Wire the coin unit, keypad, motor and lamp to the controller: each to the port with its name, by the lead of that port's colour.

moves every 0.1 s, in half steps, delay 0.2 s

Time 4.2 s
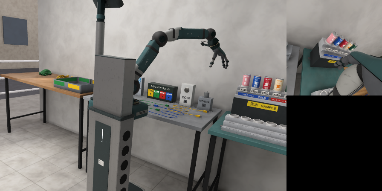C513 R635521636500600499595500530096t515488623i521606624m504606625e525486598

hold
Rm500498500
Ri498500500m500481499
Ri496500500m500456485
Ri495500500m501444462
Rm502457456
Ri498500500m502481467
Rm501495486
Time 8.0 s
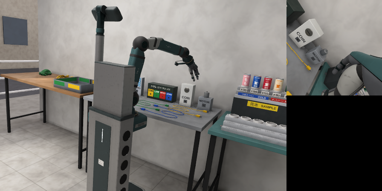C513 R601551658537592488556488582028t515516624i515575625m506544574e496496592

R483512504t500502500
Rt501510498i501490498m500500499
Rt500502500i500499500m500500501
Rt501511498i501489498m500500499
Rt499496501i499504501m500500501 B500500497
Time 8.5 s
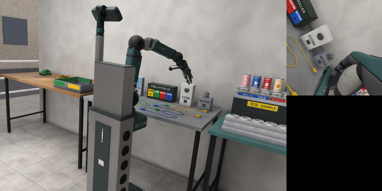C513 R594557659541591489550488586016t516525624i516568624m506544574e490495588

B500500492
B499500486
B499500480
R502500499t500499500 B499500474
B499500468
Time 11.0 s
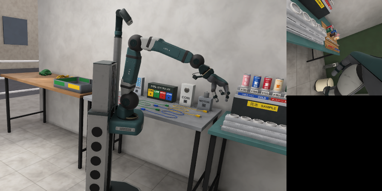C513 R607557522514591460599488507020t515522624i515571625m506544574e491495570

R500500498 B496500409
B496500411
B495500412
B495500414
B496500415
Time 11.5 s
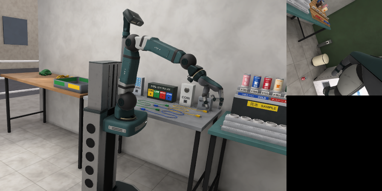C513 R582557482500591458596488475020t515522624i515571625m506544574e487495564

R500500500 B496500418
B496500421
B496500425
B497500428
B497500433
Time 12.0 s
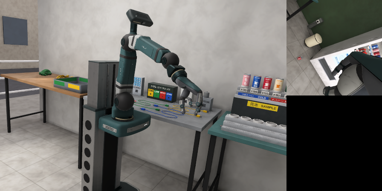C513 R549557454488591459585488448020t515522624i515571625m506544574e482495560

R500500500 B497500437
B496500442
B497500446
B497500451
R500500500 B498500456
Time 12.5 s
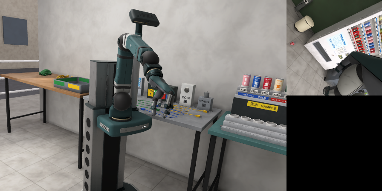C513 R519557440479591463571488430020t515522624i515571625m506544574e478495558

B498500461
B498500467
B498500473
R502500501 B499500479
B500500484
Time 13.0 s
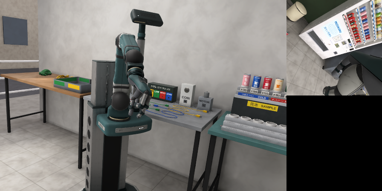C513 R499557434474591467560488421020t515522624i515571625m506544574e475495558

R503500499 B500500490
B499500496
B494500505
B486500515
B475499525
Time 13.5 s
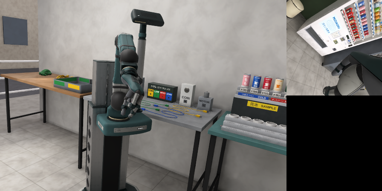C513 R493557433473591468557488419020t515522624i515571625m506544574e474495558

B465499534
R501498503500498500500 B456499542
B448498550
B441497559
B435496565
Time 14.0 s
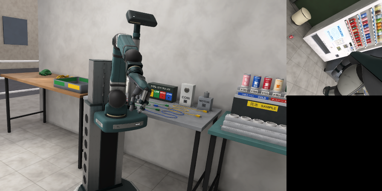C513 R501557451477591465566488426020t515522624i515571625m506544574e468495570

B432496568
R500500500 B429496570
B428495571
B428495572
B431495569
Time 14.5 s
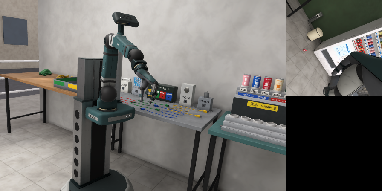C513 R510557488485591461580488442020t515522624i515571625m506544574e451495599

R500500500500500500500 B435496564
B440496559
B446497553
B454498545
R501502497 B463498535
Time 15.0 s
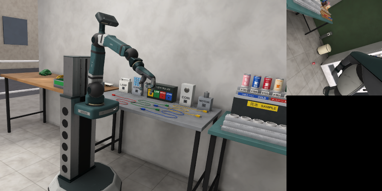C513 R510557530495591458592488463020t515522624i515571625m506544574e426495623

B473499527
B484499516
R500502496
hold
hold
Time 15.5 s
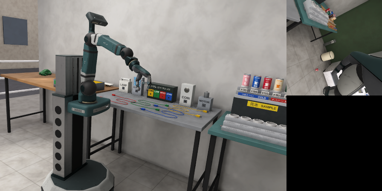C513 R506557551500591458596488474020t515522624i515571625m506544574e412495633

hold
hold
hold
hold
hold
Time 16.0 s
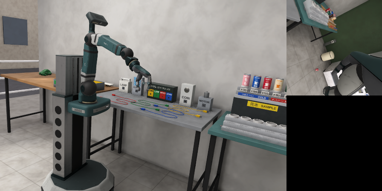C513 R506557550500591458596488474020t515522624i515571625m506544574e412495633

hold
R519510523496490501500 B500500500
R544522548494480500500
R567532575490470502500
R579538590488464502500
R586542598487462500500
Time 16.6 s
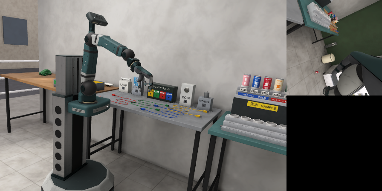C513 R509558553501590456597488479020t515522624i515571625m506544574e412495633

R589544601487462499500
R590544603487462499500
R588544603487462499500
R589544605487464499500
R588544603486464497500
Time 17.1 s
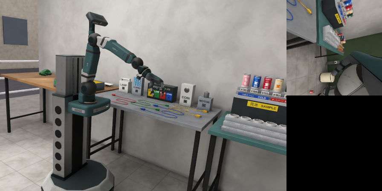C513 R532569577517584448598489514020t515522624i515571625m506544574e419496631

R590544603486466497500
R588544603488468496500
R588542603488468496500
R588542603487470494500
R588544603487470494500
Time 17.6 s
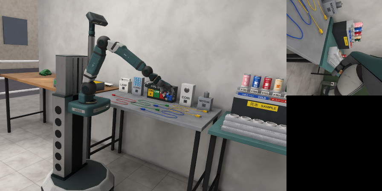C513 R554580602534577446589491544020t515522624i515571625m506544575e435500631

R588544603487472494500
R588544602486472492500
R588544602486474492500
R588544602486474492500
R588544602488476492500
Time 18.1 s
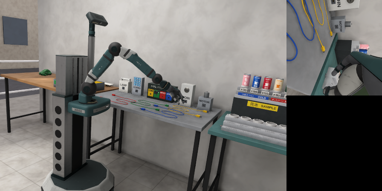C513 R575590624549570447577494564020t515522624i515571625m506544574e454509635

R587544600491480493500
R584542597494482496500
R573536586497486497500
R558528568499490498500
R532516539
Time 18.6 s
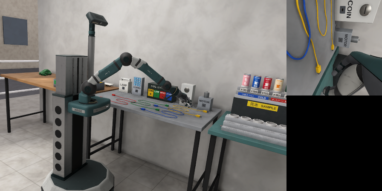C513 R600601651563561452561498579020t515522624i515571625m506544575e473526643

R511506517
hold
hold
R511516494
R522536485498502501500
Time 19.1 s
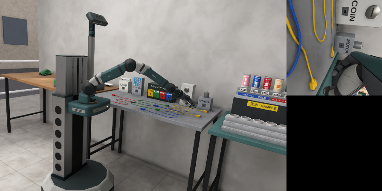C513 R608605660566560455558498582020t515522624i515571625m506544575e479534647

R529554476
R531558475497502499500
R525550480497502499500
R518538487
R510524492
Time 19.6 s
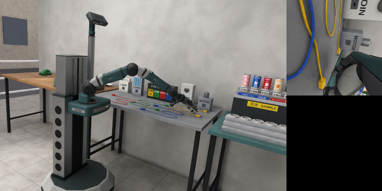C513 R613615656565560453559499581020t515522624i515571625m506544575e484543646

R507518495
R503512497
hold
Rt502500500i501501500
hold
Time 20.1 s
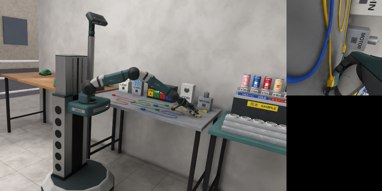C513 R616620654565559452559500580020t514522624i515570625m506544574e487549645

Rt503500500
R500510496i501501501
R500508494500502504500t502505500i500497501
hold
Ri500494500
Rt501505500i501492499
Ri501491499
Rt501505500i501491499
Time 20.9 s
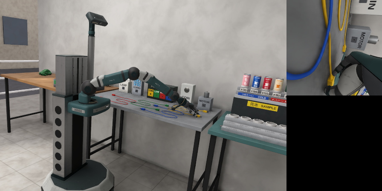C513 R616620654564560452560500580017t514525624i514571626m506544574e487549645

Rt501505500
Ri501492499
Rt501504500i501492499
Rt501505500i501492499
Rt501505500i501491499
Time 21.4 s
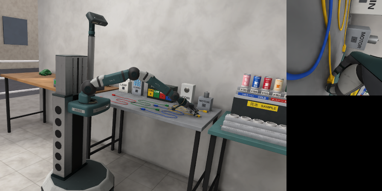C513 R616620654565560452560500580009t514530624i515566626m506544574e487549645

Rt501503500i501493499
Rt501510497i502486496m500500499
Rt503520492i505476490m500500497
Rt504528487i506468485
R499506496m500500497
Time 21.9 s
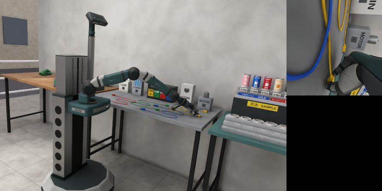C513 R616620654565559452560500580004t515535625i515563627m506544574e487549645

R497502497t503526489m500500497
R499484496m500500497
R497462499t504526489m500500497
R488440507500498500500t503520492i503475490m500500497
R470434518t503512496i502483494m500500497
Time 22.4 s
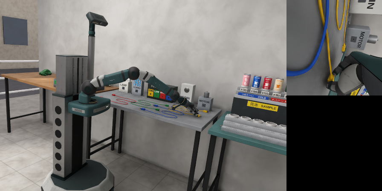C513 R616619653564560452560500580002t514536624i516562626m506544570e487548645

R445452536500494500500m500500497
R421476551498490501500t507512496i490486494m500500497
R406492561498488501500t508514496i497485495m500500497
R403494560500488500500t507518494i502484494m500501498
R403496560501488502500t504521492i503481493
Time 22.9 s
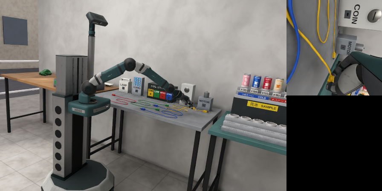C513 R606607660566560454556501583004t513533624i517560626m506544565e478533647

R404496562499488503500t502524491i504478491m500501499
R404496562498486501500t502526490i505476490
R404494562500486500500t502528488i505473488
R404496562500486500500t502529487i506472487
R404496562499484503500
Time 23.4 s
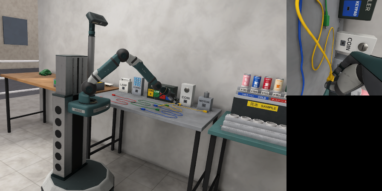C513 R578605678572559463545501589004t518534624i515561626m506545563e464518651

R404496562498484501500
R404494562500482500500
R404494564500482500500
R404494564501482502500t501528488
R404496562499480503500
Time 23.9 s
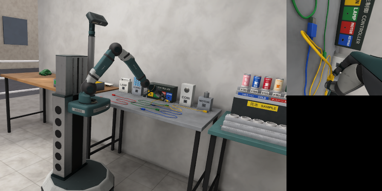C513 R554604693576559473532502595003t518534624i515561626m506545563e450508654

R404496562500480500500
R404496564500478500500
R404496564500478500500
R404494564500478500500
R402494563500476500500
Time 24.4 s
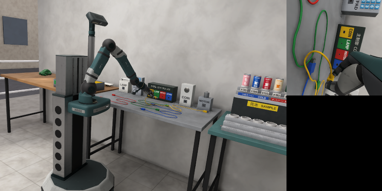C513 R530603710580559486515502599003t517534624i515561626m506545563e438503655

R402494563500476500500
R406494561500476500500
R418496555500478500500
R433498544500482500500
R461498527501490502500t500528488i505471487
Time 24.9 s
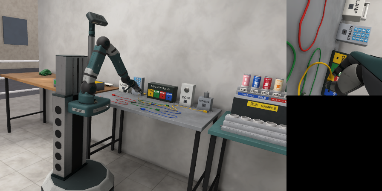C513 R506601725581558503495503600003t517534624i515561626m506545563e427499654

Rt500525490i505474489
Rt499518494i504481493
R499500503t500513496i502485495
hold
Rt503514496
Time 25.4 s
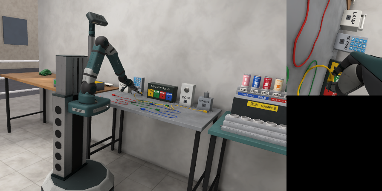C513 R499601730581559507489503599004t514534624i517561626m506545563e424499654

hold
hold
B502500498
B509500491
B520500480
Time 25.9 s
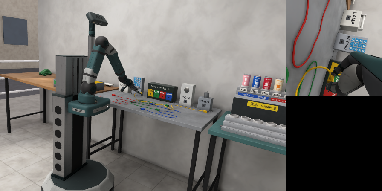C513 R499601730581559508489503599004t513533625i516561626m506545563e424499654

Rt504515495i501486495 B532499468
R503500497 B542498457
B551498449
B559497443
R502500499 B565496436
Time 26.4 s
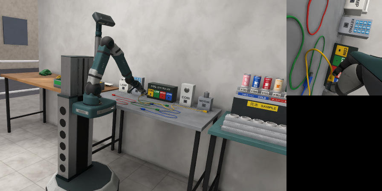C513 R521601712581559499499503600004t515534624i515561626m506545562e436499647

R503500498500500500500 B569496431
B570496431
B569496431
B567495431
B564496436
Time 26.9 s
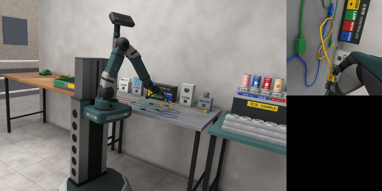C513 R563601664578559480523503597004t515534624i515561626m506545562e465499621

B558497444
B549497453
B540498459
R497500500 B530499471
B519499483
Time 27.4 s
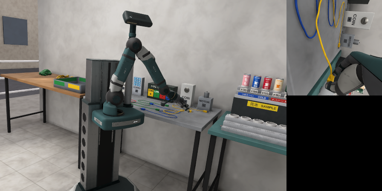C513 R591601613572559464543503590004t516534624i515561626m506545562e486499591

R498498503
B503499502
B505499511
B511499520
R501502498 B515500530
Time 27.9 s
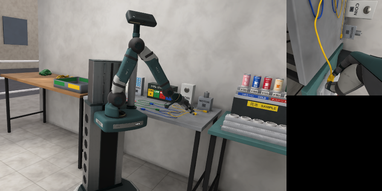C513 R595601603571558461546503589004t516534624i515561626m506545562e491499582

R500500503 B519500540
B523500548
R500500500 B527501555
R500500500500500500500 B531501564
B534502571
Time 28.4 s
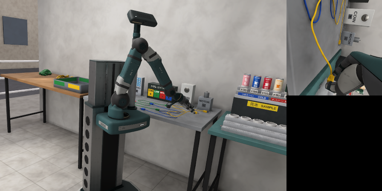C513 R598601611575559470535503594004t516534624i515561626m506545562e496499578

B536502577
Rt501514495 B538503582
R498500501 B541503585
B543504588
B544504591
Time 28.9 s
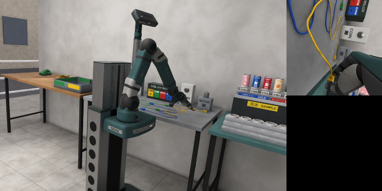C513 R599601631580559490511503599004t515534624i515561626m506545562e508499574

B544505592
B545505591
B545505589
B545504586
B544504584
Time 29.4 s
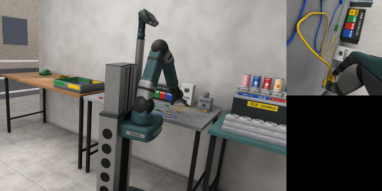C513 R593601656579559516479503598004t515534624i515561626m506545562e525499573

B542504582
B540504579
B538504573
B535503567
B532503560
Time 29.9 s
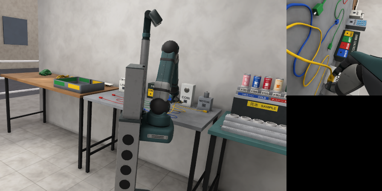C513 R581601676571559539451503587004t515534624i515561626m506545562e541499577

B529503554
R500500500 B526502549
B522502540
B518502534
B514502527
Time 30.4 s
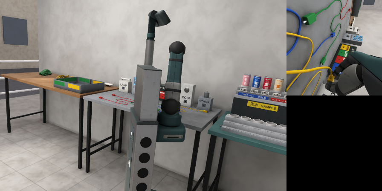C513 R570601688562559552434503575004t515534624i515561626m506545562e552499583

B509501519
R503500499 B505501510
hold
hold
hold
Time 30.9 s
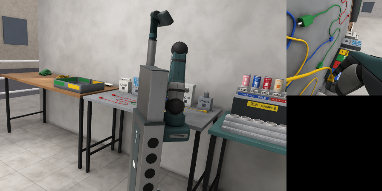C513 R567601691558559556429503570004t515534624i515561626m506545562e556499586

hold
hold
hold
hold
hold
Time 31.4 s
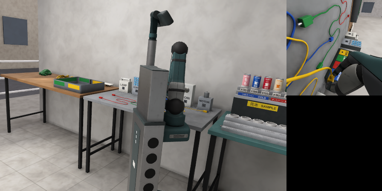C513 R566601691558559557429503570004t515534624i515561626m506545562e556499586

R481500519502496501500
R460500544503492503500
R442500567503490505500
R430502578504488506500
R422500584504488506500t501516495i503484495
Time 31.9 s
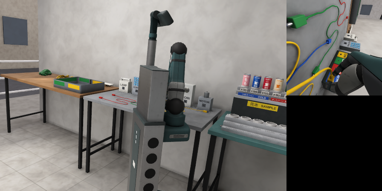C513 R561601697555559559426501568004t515534624i515561626m506545562e555500589

R417500586504488506500t501519494i503481494
R417500586504490508500t502522492i504479492
R417502586506490508500t503524491i504476490
R417502586506490506500t504526489i505473488
R417500586506490506500t505529487i504471486
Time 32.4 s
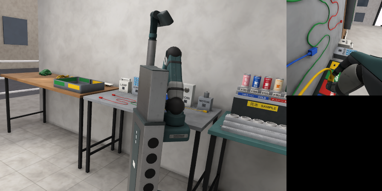C513 R542601719546559566421495561004t514534624i516561626m506545562e550507604

R417500586504492508500
R417500586504492508500
R419502585504492508500t506528488
R429506582504494506500
R457522568
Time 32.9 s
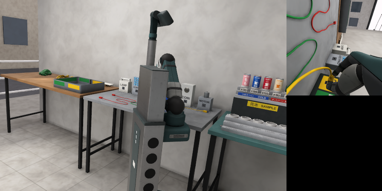C513 R523602740539560570417489555003t513535624i515561626m506545562e543519619

R487534553503500503500
R505534537503502503500
R509528524502502501500t505526489i505474489
R507516511t504518493i503482493
Rt504514496i502486496
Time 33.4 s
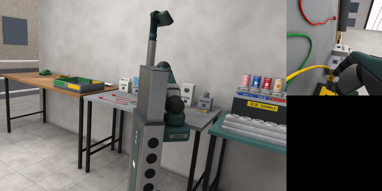C513 R515608757536559572417485554003t514534624i515561626m506545562e539533630

R500500500
hold
hold
hold
R510500509499498491500
